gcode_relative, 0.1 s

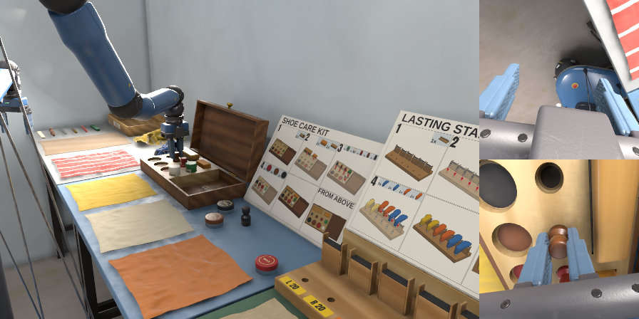R 610 -259 76, 0 0 -100, 71 -70 0, 23. L 519 339 167, 0 0 -100, 0 -100 0, 94. Base. Camera -808 -805 548, 93 20 -31, 21 -98 0

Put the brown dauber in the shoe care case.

T1 G91 G1 X0.2 Y0.0 Z-2.4 A0.0 B0.0 C0.0 S0.0
